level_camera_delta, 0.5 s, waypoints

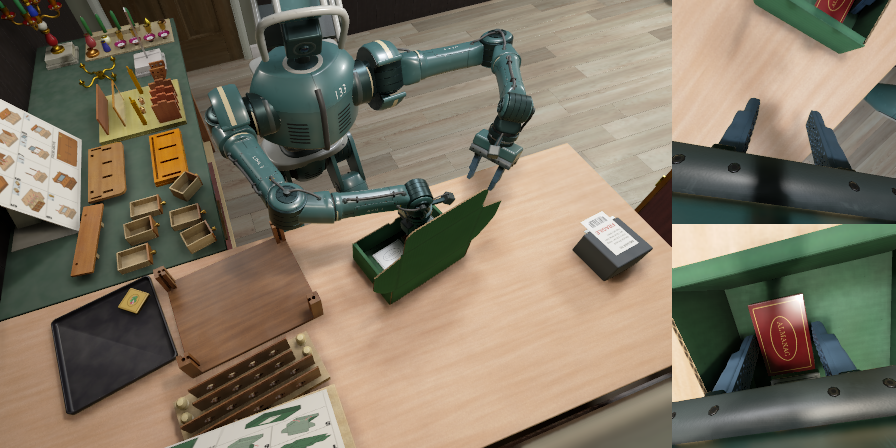R 182 946 615, 14 99 10, 55 0 -83, 58. L 344 826 709, -17 97 -18, -73 0 68, 52. Base. Camera 968, -4 82 57, 100 5 0

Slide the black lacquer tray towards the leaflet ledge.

R495418498500502500500 L500500500 B500500500
